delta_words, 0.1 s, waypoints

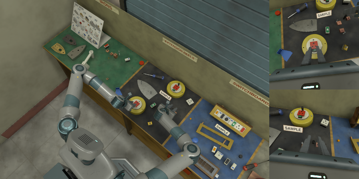R 208 1594 700, 46 72 51, 74 0 -67, 32. L -102 1557 724, 35 87 35, 70 0 -72, 21. Camera 1657, -5 88 48, 100 6 0

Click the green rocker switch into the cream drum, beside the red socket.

R up 1 close 1 L down 18 tipaway 0 close 21
